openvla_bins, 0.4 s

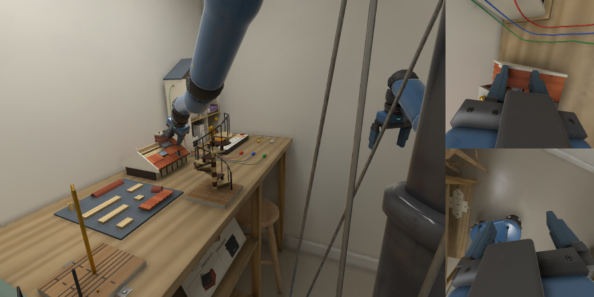R 588 -14 881, 8 88 46, 99 -10 2, 94. L -218 -46 1137, -27 54 80, 74 65 -19, 41. Base. Camera 1235, -4 -95 -31

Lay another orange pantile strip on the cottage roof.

128 128 128 128 128 128 255 128 128 128 128 128 129 152 128 128 128
